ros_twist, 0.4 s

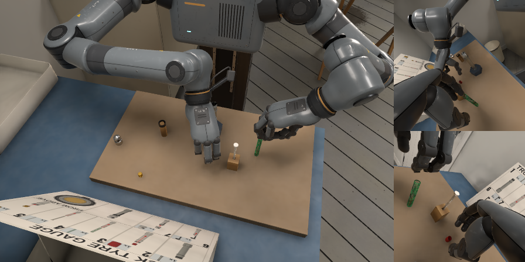R 451 70 73, 1 0 -100, 91 42 1, 36, tips 17 21 123, 26 73 125, 6 73 124, -13 40 67. L 409 228 140, 0 -1 -100, -18 98 -2, 36, tips 16 -21 123, 26 -73 125, 6 -73 125, -13 -40 67. Camera 851 171 726, -55 -18 -81, -28 96 -3

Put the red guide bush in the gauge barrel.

right_twist: {linear: {x: -0.004, y: 0.009, z: -0.013}, angular: {x: 0.00, y: 0.00, z: 0.00}}
right_gripper: {position: 0.036}
right_thumb: {thumb_x: 0.000, thumb_y: 0.000, thumb_z: 0.000}
right_index: {index_x: 0.000, index_y: 0.000, index_z: 0.000}
right_middle: {middle_x: 0.000, middle_y: 0.000, middle_z: 0.000}
right_ring: {ring_x: 0.000, ring_y: 0.000, ring_z: 0.000}
left_twist: {linear: {x: -0.002, y: -0.002, z: -0.008}, angular: {x: 0.00, y: 0.00, z: 0.00}}
left_gripper: {position: 0.036}
left_thumb: {thumb_x: 0.000, thumb_y: 0.000, thumb_z: 0.000}
left_index: {index_x: 0.000, index_y: 0.000, index_z: 0.000}
left_middle: {middle_x: 0.000, middle_y: 0.000, middle_z: 0.000}
left_ring: {ring_x: 0.000, ring_y: 0.000, ring_z: 0.000}
